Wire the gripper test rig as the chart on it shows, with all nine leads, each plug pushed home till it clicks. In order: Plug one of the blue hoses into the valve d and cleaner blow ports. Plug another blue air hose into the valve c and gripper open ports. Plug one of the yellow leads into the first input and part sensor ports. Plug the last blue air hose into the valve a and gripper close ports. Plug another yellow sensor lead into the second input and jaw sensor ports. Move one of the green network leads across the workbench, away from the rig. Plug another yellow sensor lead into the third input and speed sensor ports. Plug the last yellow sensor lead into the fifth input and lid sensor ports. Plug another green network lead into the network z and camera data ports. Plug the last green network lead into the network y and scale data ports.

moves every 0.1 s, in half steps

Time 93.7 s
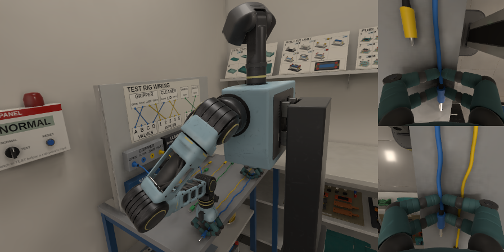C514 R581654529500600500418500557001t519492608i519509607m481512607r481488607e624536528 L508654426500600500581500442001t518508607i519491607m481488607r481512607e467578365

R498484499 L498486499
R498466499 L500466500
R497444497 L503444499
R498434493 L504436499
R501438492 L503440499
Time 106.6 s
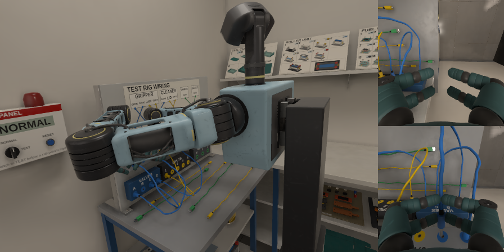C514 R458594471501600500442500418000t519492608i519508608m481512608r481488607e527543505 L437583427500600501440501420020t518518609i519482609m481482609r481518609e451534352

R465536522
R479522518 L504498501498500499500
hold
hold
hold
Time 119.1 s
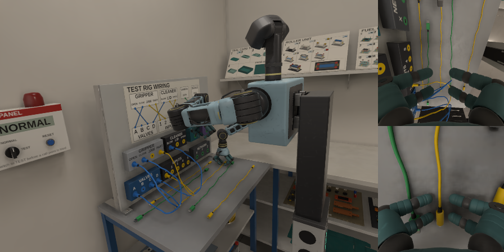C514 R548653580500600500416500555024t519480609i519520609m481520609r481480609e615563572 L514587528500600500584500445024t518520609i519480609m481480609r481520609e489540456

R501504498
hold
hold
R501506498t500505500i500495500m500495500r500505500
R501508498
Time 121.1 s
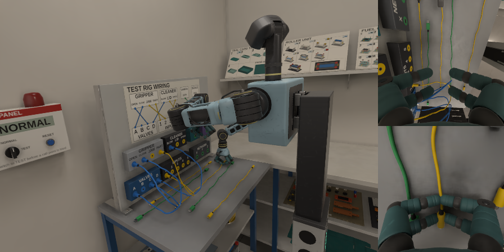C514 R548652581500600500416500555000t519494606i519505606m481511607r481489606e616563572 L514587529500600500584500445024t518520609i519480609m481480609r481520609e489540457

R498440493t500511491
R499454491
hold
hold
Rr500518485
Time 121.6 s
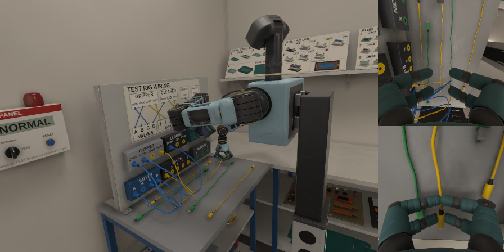C514 R547646580500600500416500555000t519494606i519505606m481511607r481489606e618560573 L514587528500600500584500445024t518520609i519480609m481480609r481520609e489540456

hold
R501498498
hold
R506496506 L499508496
R519496526 L498530493
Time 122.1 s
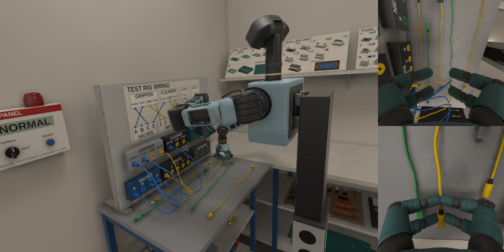C514 R547645580500600500416500555000t519495606i519505606m481512607r481489607e618560573 L514587528500600500583500445024t518520609i519480609m481480609r481520609e489540456

R534496548m500481483 L497560490
R547496567 L496590486
R553494578 L495612483
R558492582r500518484 L494626481
R560492584e521478507 L495632479503498499500e507554481
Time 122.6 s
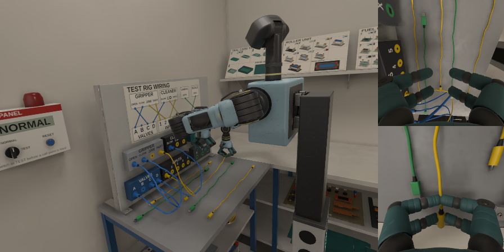C514 R557645595500600500416500555000t519495606i519505606m481511607r481489607e623557574 L513607526500600499584499445024t518520609i519480609m481480609r481520609e490548454

R560492584 L495632479e510550484
R560492584 L494620481
R558494584 L495598483
R560494584 L498568487
R560494584 L501538492
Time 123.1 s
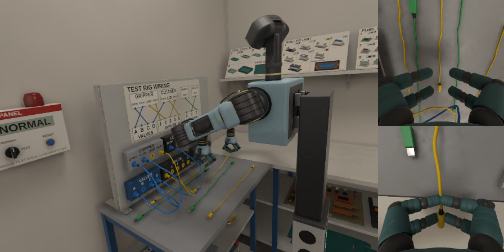C514 R568644612500600500416500555000t519495606i519505606m481511607r481489607e626554575 L512628524501600500584499446024t518520609i519480609m481480609r481520609e492557451

R560492584
R560492584
R555492579
R550494570
R538494554
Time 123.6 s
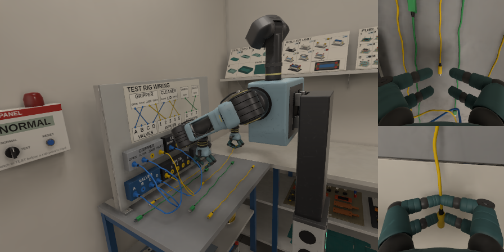C514 R579643629500600499416500555000t519495606i519505606m481511607r481489607e624554575 L512629524501600500584500446024t518520609i519480609m481480609r481520609e492558451

R523494531
hold
hold
hold
R501498496
L501502498
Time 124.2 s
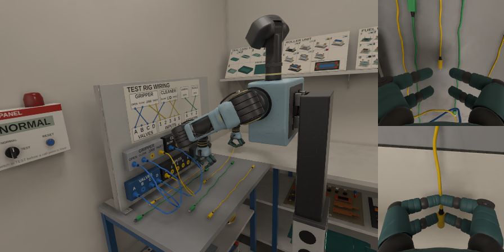C514 R581642632500600500416500555000t519495606i519505606m481511607r481489607e622555575 L512629523501600500584500446024t518520609i519480609m481480609r481520609e492558451

L502520501
L504546506
L508578513500502500500
L509602518
L508604513
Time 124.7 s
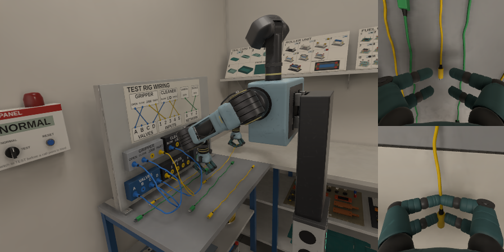C514 R581643632500600500416500555000t519495606i519505606m481511607r481489607e623555575 L513641526501600499584499445024t518520609i519480609m481480609r481520609e497562454

L506592506
L502570501
L501550498
L501530496
hold
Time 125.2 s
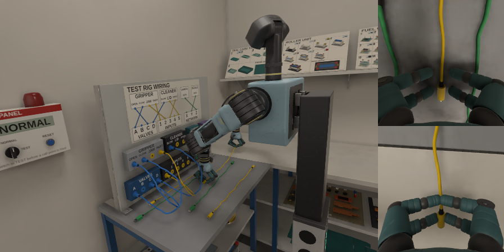C514 R581643632500600500416500555000t519495606i519505606m481511607r481489607e623555575 L514654527501600500584499445024t518520609i519480609m481480609r481520609e504568457

hold
hold
L501506498t500496500i500504500m500504500r500496500
L501508498t500495500r500495500
L499510497i500504500m500504500
L499512496t500496501i500504501m500504501r500496501
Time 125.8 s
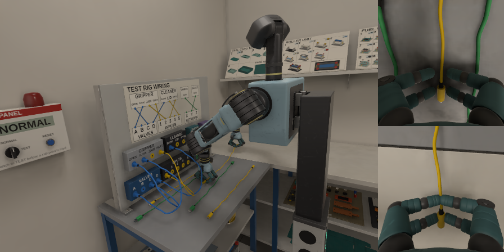C514 R581642632500600500416500555000t519495606i519505606m481511607r481489607e622555575 L514654527501600500584500445016t518515608i519483608m481484608r481516608e504568457

Lt500496501i500504501m500504501r500496501
Lt500496501i500504501m500504501r500496501
Lt500496501i500504501m500499501r500501501
Lt500496501i500504501
Lt500496501i500504501
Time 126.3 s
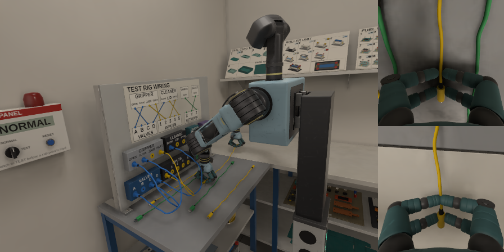C514 R581642632500600500416500555000t519495606i519505606m481511607r481489607e622555575 L514654527501600500584500445003t518509608i519489608m481487607r481514607e505568457

Lt500496502i500504502
hold
Lt501499499i500503498m500503499r500497499
Lt501494495i500512491m500513492r500487492
L499508497t501489490i500518483m500519484r500481484
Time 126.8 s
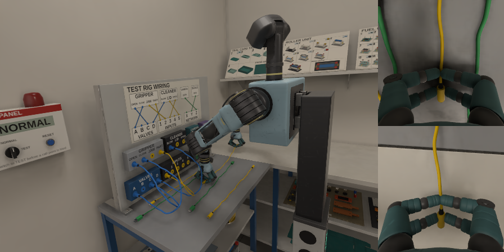C514 R581643632500600500416500555000t519495606i519505606m481511607r481489607e622555575 L514654527501600501584500445000t518506607i519492607m481487607r481512607e505568457

L499494496t500488490i500518483m500519484r500481484e494492504
L501478496t500489491i500517484m500518485r500482485
L503454497
L504436499r500482485
L503434499
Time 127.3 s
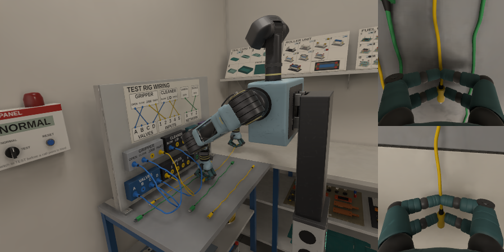C514 R581643632500600500416500555000t519495606i519505606m481511607r481489607e623555576 L514649527500600500584500445000t518505606i519493606m481489606r481511606e501566456

L502442501
L500462500
Li500517485
hold
L501496496
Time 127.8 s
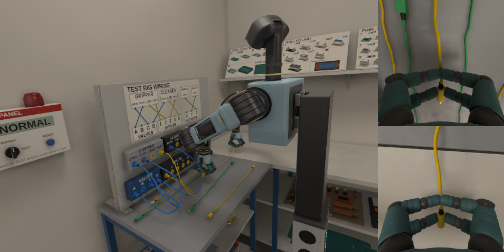C514 R581643632500600500416500555000t519495606i519505606m481511607r481489607e623555576 L514642528501600500584500445000t518505606i519493606m481489607r481511607e499563456

L501498496
hold
hold
R488486481500492500500 L501480496500508500500
R473472461499484502500 L502458494500516500500i500517484
R453452435501474504500 L503428492500526500500
